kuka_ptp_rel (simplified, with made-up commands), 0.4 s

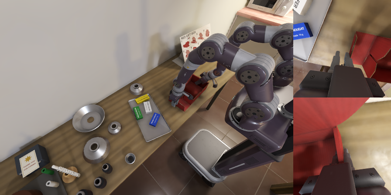R joints -13 41 45 97 9 -33 1, 442 -116 25, 49 3 -87, 6 -100 0, 14. L joints 6 36 35 95 -1 15 -1, 408 224 69, -2 0 -100, 8 -100 0, 18. Torso joints 776. Base. Camera 128 723 844, 46 -40 -79, -66 -75 -1

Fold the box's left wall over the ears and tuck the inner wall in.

R: PTP_REL {A1 -0.03, A2 -0.02, A3 0.03, A4 0.03, A5 0.03, A6 -0.05, A7 0.00}
R: GRIP(9.5)
L: PTP_REL {A1 0.97, A2 -0.25, A3 0.04, A4 0.27, A5 0.09, A6 -0.13, A7 -1.11}
L: GRIP(57.7)
